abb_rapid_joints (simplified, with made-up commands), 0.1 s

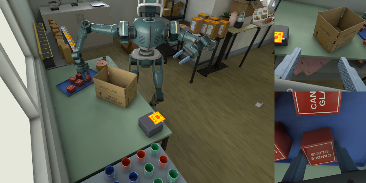R joints 60 102 -85 98 110 -62 -82, 299 -531 36, 9 24 -97, -94 34 0, 48. L joints 73 61 -50 104 120 -64 147, 486 165 327, 26 -83 -49, -95 -31 1, 70. Torso joints 322. Base. Camera 1434 -133 880, -75 2 -66, 2 100 1
T_ROB_R: MoveAbsJ [59.6,102.4,-84.6,97.7,109.6,-61.9,-82.4], v10, fine, tool0;
T_ROB_R: g_MoveTo 47.9;
T_ROB_L: MoveAbsJ [72.9,61.2,-50.4,103.9,119.6,-63.7,147.5], v10, fine, tool0;
T_ROB_L: g_MoveTo 69.6;
Set_torso [321.8];
Set_base [0.0,0.0,0.0];

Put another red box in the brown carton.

T_ROB_R: MoveAbsJ [60.6,104.1,-81.6,99.2,109.5,-65.5,-81.1], v150, fine, tool0;
T_ROB_R: g_MoveTo 44.9;
T_ROB_L: MoveAbsJ [72.8,61.4,-50.4,104.0,119.7,-63.7,147.4], v10, fine, tool0;
Set_base [0.1,0.0,0.0];
